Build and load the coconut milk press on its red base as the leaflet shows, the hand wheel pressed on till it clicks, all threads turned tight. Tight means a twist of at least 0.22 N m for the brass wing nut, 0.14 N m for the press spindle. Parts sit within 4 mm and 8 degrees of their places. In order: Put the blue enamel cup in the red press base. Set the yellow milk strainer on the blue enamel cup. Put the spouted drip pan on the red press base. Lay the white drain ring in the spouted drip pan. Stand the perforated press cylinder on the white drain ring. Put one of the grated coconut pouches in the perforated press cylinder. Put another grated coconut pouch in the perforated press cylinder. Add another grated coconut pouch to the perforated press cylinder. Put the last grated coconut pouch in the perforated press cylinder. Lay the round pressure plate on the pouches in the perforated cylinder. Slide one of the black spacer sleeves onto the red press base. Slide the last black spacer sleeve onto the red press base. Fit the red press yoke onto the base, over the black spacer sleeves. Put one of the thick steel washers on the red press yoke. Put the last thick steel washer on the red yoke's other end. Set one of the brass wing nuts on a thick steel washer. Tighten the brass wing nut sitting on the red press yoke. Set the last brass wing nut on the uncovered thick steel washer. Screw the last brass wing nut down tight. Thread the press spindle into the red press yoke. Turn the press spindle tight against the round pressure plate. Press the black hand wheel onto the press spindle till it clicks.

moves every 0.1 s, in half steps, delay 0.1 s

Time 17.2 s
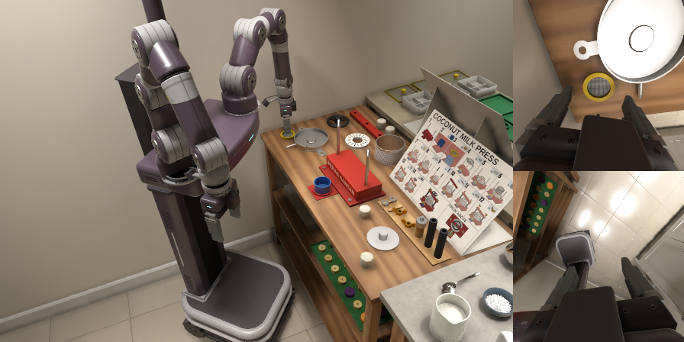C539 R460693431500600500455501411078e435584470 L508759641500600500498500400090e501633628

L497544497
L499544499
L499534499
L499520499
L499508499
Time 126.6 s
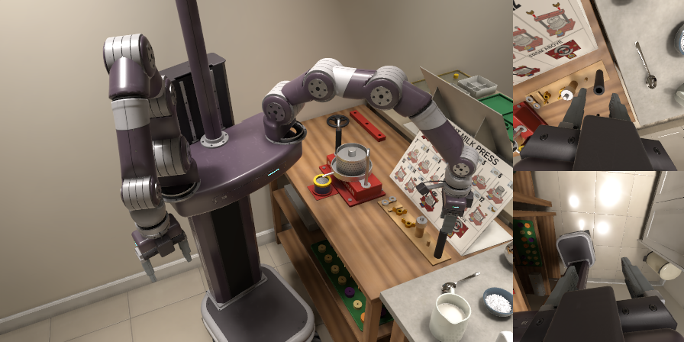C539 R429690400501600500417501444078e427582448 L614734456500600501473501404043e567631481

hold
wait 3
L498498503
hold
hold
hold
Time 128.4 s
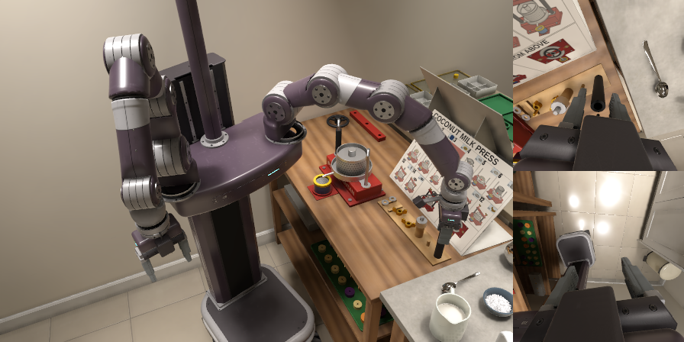C539 R429690400501600500417501444078e427582448 L613747456500600500472500404043e570640480

L498496499500500500460
L498498499500500500460
L499498502500500500463
hold
L499494502
L497478501
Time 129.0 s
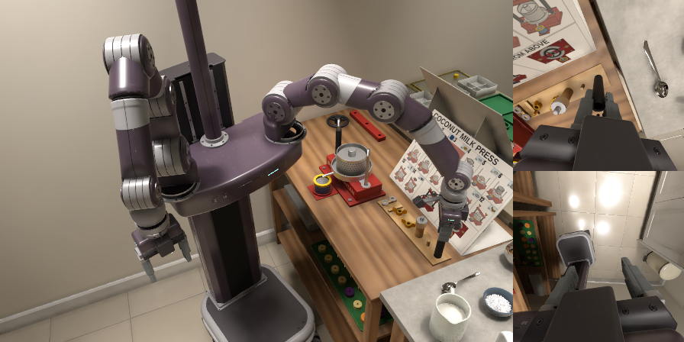C539 R429690400501600500417501444078e427582448 L613747456500600500472500404022e570640480

L497454501
L497420501
L493394508
L481394535500498500500
L465410567
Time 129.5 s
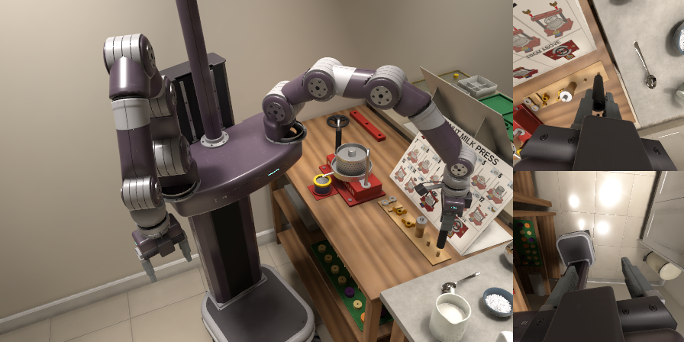C539 R429690400500600500417501444078e427582448 L613732456501600500472500404022e567628482

L452426590501496503500
L447436599
L445440602503496504500
L447442603502496501500
L447442603502496501500
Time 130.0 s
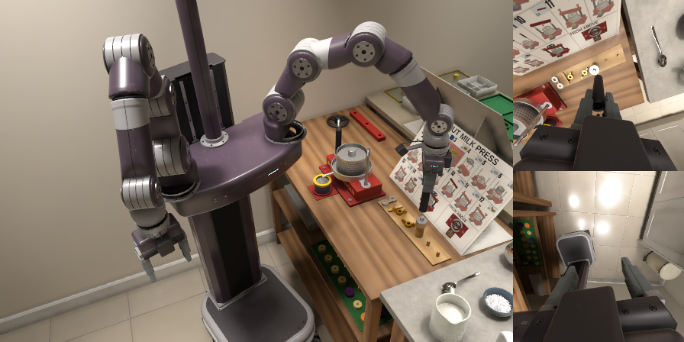C539 R429690400500600500417501444078e427582448 L602713478501600499475499403022e556606496

L445442602502496501500
L445442602503496502500
L445444602503496504500
L444442604503496504500
L445442602502496501500
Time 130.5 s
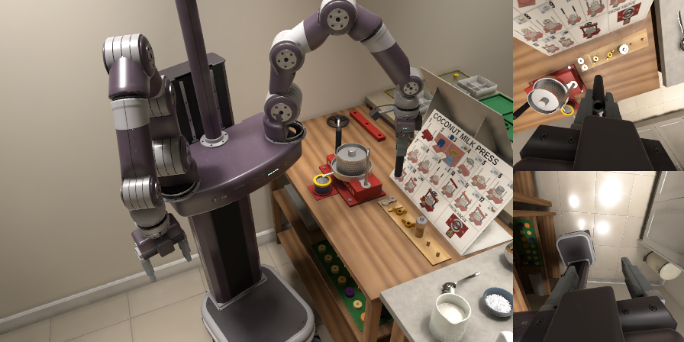C539 R429690400500600500417501444078e427582448 L589698504501600499478499402022e540591511

L447444599502496501500
L452452590
L467480564503498502500
L483506534
L495512513
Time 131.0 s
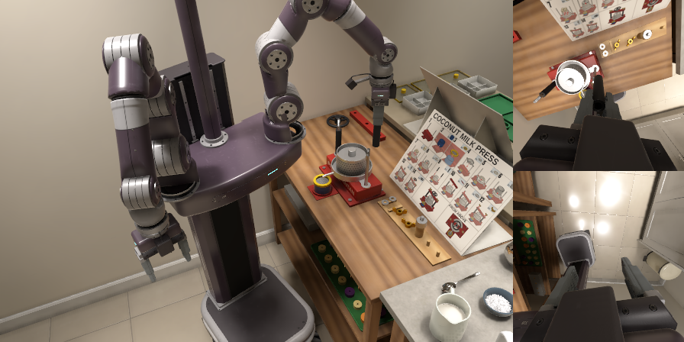C539 R429690400501600500417501444078e427582448 L577686527501600499481499402022e524583520

L498506503
hold
hold
L485504503e497496501
L475512504498500499500e492496502
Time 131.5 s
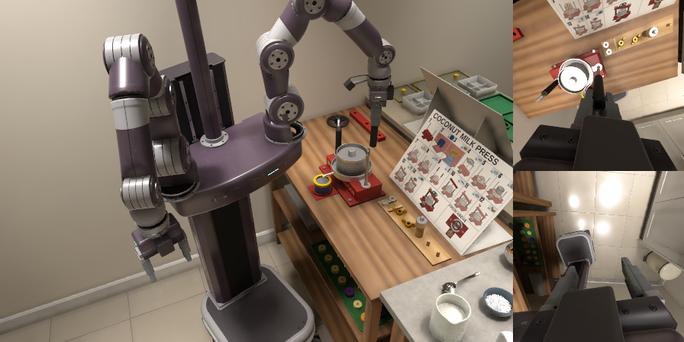C539 R429690400501600500417501444078e427582448 L576688529500600500481500402022e525584520

L480514503e495498502
L490510501e502502501
L497508501e506502501
L500508500e506504501
L500508500e506504501
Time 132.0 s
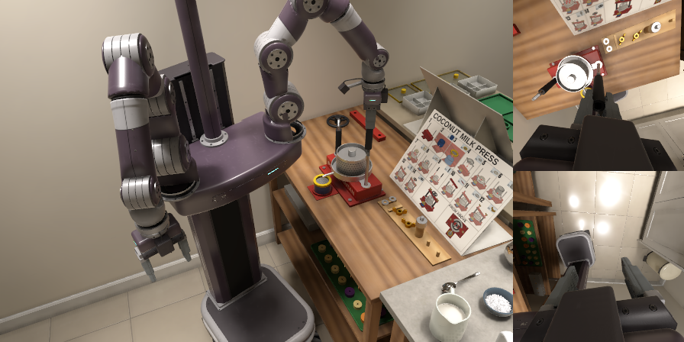C539 R429690400501600500417501444078e427581447 L572691529501600499481499402022e525583521

L500506500e504502500
Le503500499
hold
hold
L498518499
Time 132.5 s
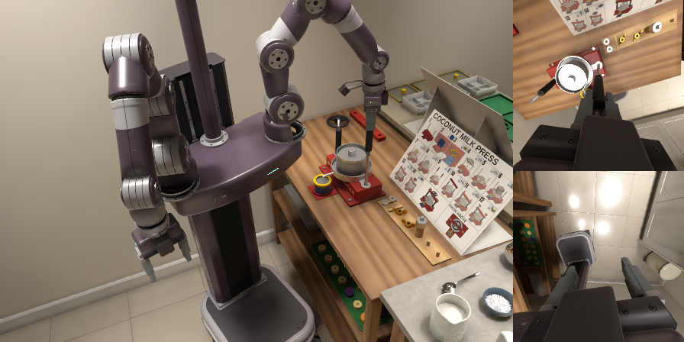C539 R429690400501600500417501444078e427582447 L573693529501600499481499402022e526584521

L498536499
L500552500
L502560501
L500566500
L500566500
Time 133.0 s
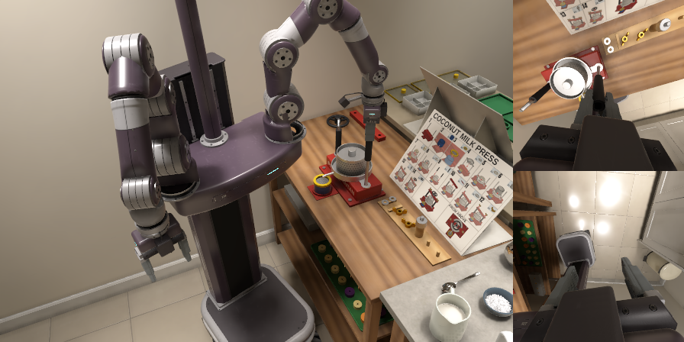C539 R429690400501600500417501444078e427582447 L573705529500600499481499402022e533588522

L498564499
L498564499
L500564500
L500564500
L500556500
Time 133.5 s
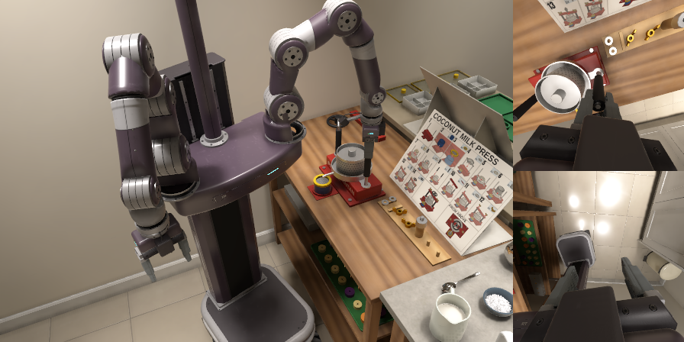C539 R429690400501600500417501444078e427582447 L573723529500600499481499402022e546599525

L500546500
L498530499
L498516499
L497506501
hold
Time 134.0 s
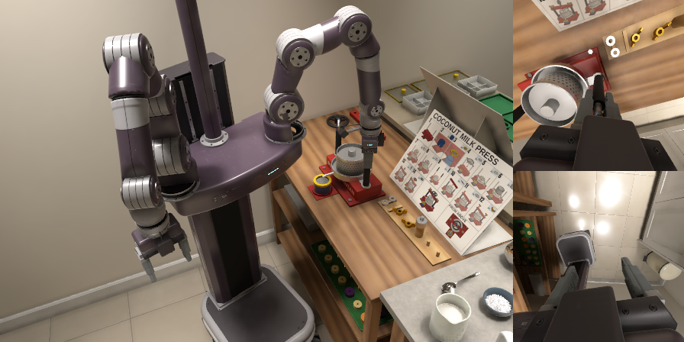C539 R429690400501600500417501444078e427582447 L573732529500600499481500402022e553607526

hold
hold
L500498500500500500539
hold
hold
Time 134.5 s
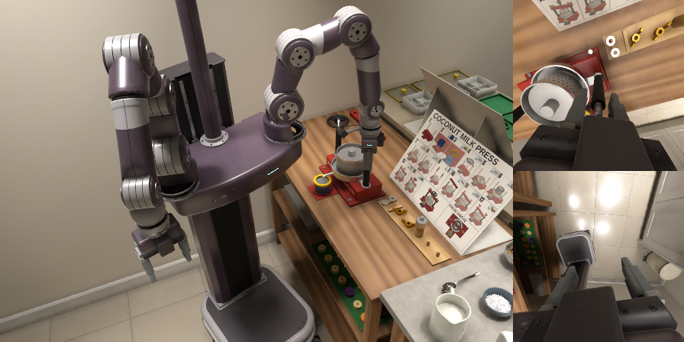C539 R429690400501600500417501444078e427582447 L573732529501600499481499402055e553607526

hold
L498488499
L498470499
L497440501
L499408502
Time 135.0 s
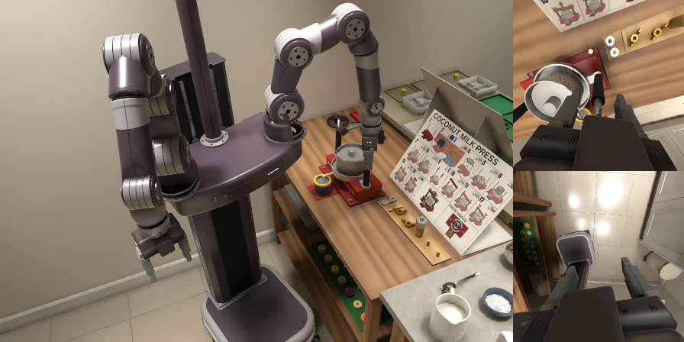C539 R429690400500600500417501444078e427582447 L573728529501600499481499402061e552605526

L500400512500504500500
L502414533500510500500
L506452563501518503500
L512498594501524503500
L516530612501528503500
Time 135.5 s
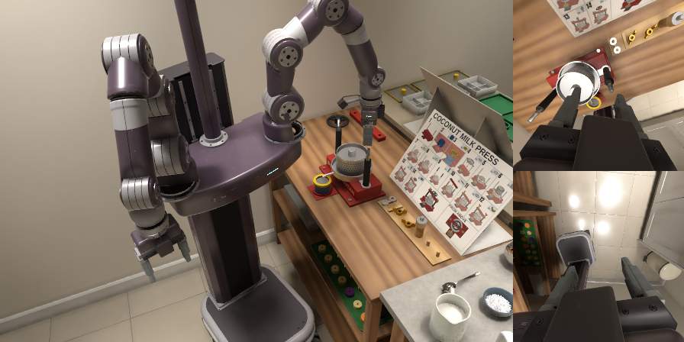C539 R429690400501600500417501444078e427582447 L573709538501600499472499404061e538592526

L516544619502530501500
L515546618502528501500
L514546615503528499500
L514544615503528499500
L512544614503528499500
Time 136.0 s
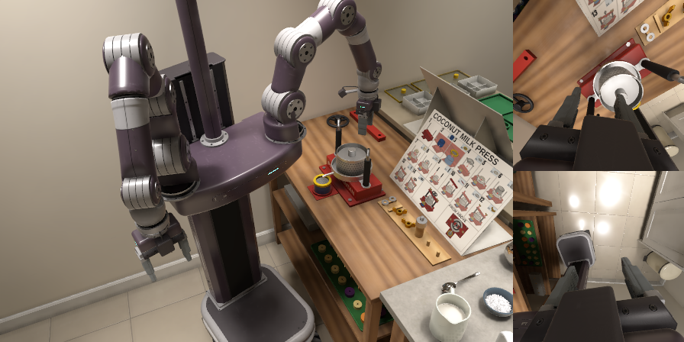C539 R429690400501600500417501444078e427582447 L578720568500600498448498414061e546603545

L513546617503528499500
L513546617504528497500
L514548615505526498500
L513548612504526500500
L511554607503528499500
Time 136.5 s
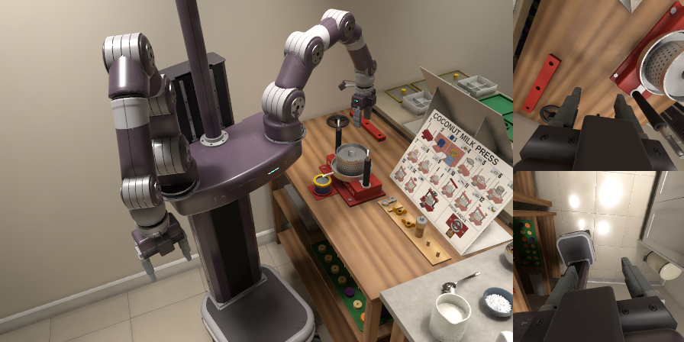C539 R429690400501600500417501444078e427582447 L582733598500600499429499430061e550620564

L512560598503526499500
L508560576504520497500
L504552546504514497500
L501534519
L500514504
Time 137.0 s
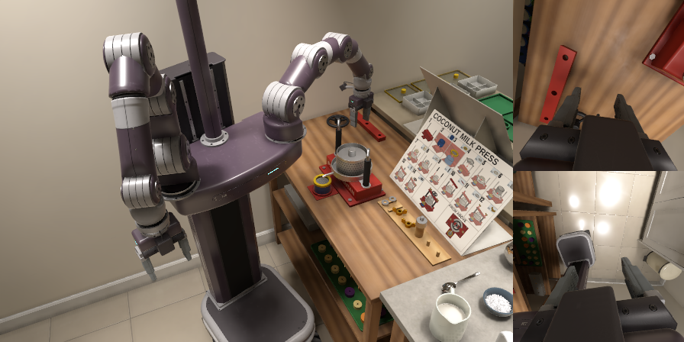C539 R429690401501600500417501444078e427582447 L584747617500600499417499444061e551642576

hold
hold
L498500499
hold
hold
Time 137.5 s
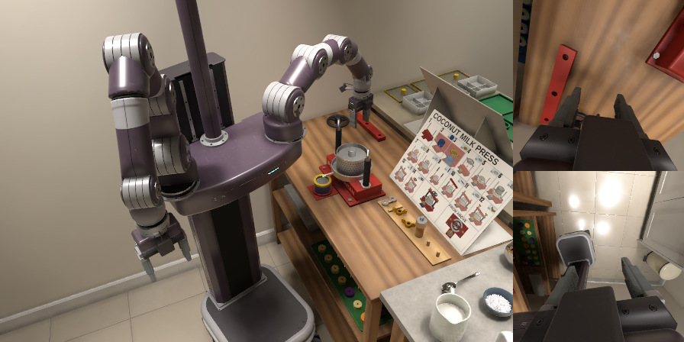C539 R429690400501600500417501444078e427582447 L584748617500600500417500444061e551644576

L499498497
L500498496
hold
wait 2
L498498499 B497501498
B489504493
